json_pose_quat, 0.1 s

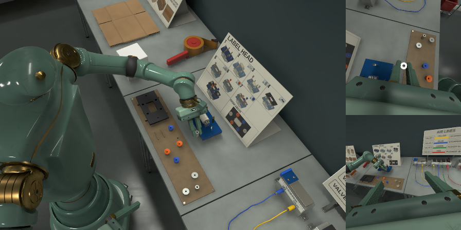R 416 -321 1262, 64 65 -41, 73 -68 5, 110. L 549 127 969, 27 -52 -81, -89 -45 -1, 15. Base. Camera 473 -530 2000, -2 58 -81, 100 3 0
{"right": {"position": [0.416, -0.321, 1.262], "rotation": [0.195, -0.764, -0.346, -0.509], "gripper": 0.110}, "left": {"position": [0.549, 0.127, 0.969], "rotation": [0.160, 0.809, -0.501, 0.263], "gripper": 0.015}, "base": [0.000, 0.000, 0.000]}

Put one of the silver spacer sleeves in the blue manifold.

{"left": {"position": [0.577, 0.169, 0.984], "rotation": [0.149, 0.829, -0.467, 0.269], "gripper": 0.000}}
